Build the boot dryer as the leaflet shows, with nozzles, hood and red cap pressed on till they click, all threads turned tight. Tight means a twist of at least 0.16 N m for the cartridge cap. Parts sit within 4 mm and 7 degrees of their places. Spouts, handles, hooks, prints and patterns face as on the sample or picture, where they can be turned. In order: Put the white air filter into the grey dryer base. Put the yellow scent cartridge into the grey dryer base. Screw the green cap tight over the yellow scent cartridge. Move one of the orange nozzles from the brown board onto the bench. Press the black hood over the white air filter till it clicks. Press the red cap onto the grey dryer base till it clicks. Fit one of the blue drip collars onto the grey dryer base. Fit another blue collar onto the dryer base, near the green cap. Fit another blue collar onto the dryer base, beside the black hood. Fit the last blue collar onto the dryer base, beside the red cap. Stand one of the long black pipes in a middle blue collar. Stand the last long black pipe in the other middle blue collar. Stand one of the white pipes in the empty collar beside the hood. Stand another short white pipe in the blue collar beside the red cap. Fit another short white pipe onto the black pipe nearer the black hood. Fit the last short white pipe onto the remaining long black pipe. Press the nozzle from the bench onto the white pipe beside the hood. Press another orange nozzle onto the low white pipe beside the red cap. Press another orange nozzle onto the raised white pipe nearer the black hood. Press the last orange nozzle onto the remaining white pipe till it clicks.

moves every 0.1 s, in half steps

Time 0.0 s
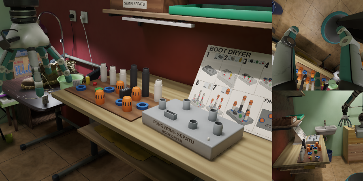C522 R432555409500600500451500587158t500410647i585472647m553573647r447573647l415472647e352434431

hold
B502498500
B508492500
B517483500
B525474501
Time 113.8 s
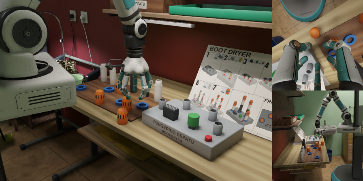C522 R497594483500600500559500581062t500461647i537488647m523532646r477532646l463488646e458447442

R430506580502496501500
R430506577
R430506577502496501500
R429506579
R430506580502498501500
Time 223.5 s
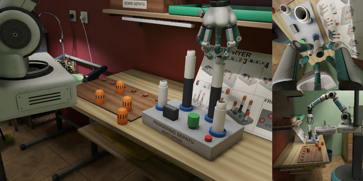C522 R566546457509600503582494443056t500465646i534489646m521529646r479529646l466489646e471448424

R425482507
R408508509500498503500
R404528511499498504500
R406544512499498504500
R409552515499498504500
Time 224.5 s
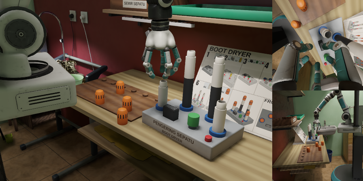C522 R519568465505600502584497445056t500464646i534489646m521529646r478529646l466489646e451439423

R417560521499498504500
R418562519
R420564520500498503500
R421566519500498503500
R424570518499500504500
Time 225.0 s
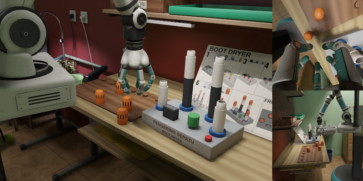C522 R500584470502600501584498446056t500464646i534489646m521529646r478529646l466489646e451440430

R434572515
R446572512500500503500
R462562507
R480544503
R493522500
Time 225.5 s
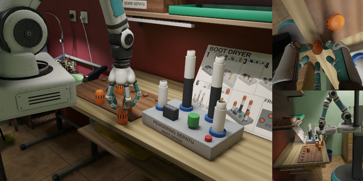C522 R487602473500600500584500446056t500464646i534489646m521529646r478529646l466489646e457447442

hold
R498498499500498500500
hold
R500498497
hold
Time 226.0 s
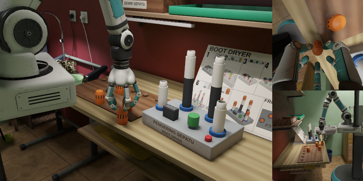C522 R487602474500600500585500447056t500464646i534489646m521529646r478529646l466489646e458447443

hold
hold
hold
R501498496
hold
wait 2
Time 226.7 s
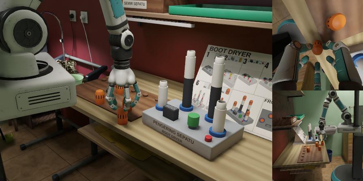C522 R487602473500600500585500447056t500464646i534489646m521529646r478529646l466489646e458447442

R497508500
R496518502500502500500
R497524500
R498524499
R498522499502500501500
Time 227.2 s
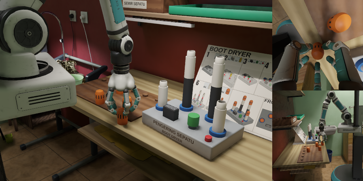C522 R487608474500600500584500446056t500464646i534489646m521529646r478529646l466489646e461450446

R498518499
R500510497
hold
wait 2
R498500499t500503500i497501500m499498500r502498500l503501500
Rt500505500i496502500m498497500r503497500l504502500
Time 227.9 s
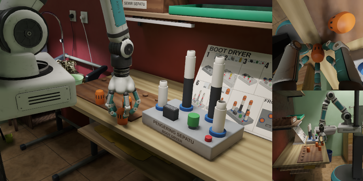C522 R487610474500600500584500446055t500465646i533489646m521529646r479529646l467489646e463452448

Rl504502500
Rt500505500i496501500m498497500r502497500l504502500
Rt500504500i496501500m498497500r502497500l504501500
Rt500504500i496501500m498497500r502497500l505501500
Rt500504500i496501500m498497500r502497500l505501500
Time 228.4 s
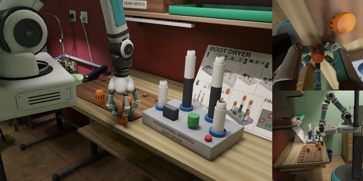C522 R486610474500600500584500446042t500473646i527491646m518524646r482524646l473491647e463452448

Rt500504500i496501500m498497500r502497500l505502500
Rt500499500i496502500m500501500r500501500l500501500
Rt500511495i485505493m491487493r510487493l516505492
R500494497t500523487i470510481m481474482r519474481l531510480
R500488497t500530480i460513468m475466470r525466469l540513468
R500488497m476467471r524467471
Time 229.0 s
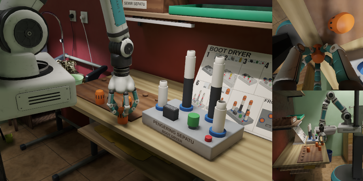C522 R487609474500600500584500446036t500476646i524492646m516522646r484522646l477492646e462451447

Ri462512469l538513470
Rt500527482
Ri462512470r524467471
R501496498
R508482499500498500500
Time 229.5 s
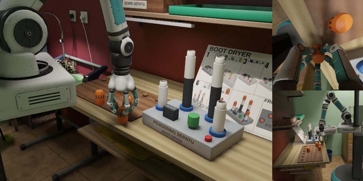C522 R487608474500600500584500446036t500477645i524493646m516522645r484522645l477493645e462451447

R518464499500494500500
R530442500501490498500
R540424503501488498500
R549412504500486500500
R554408505500484500500
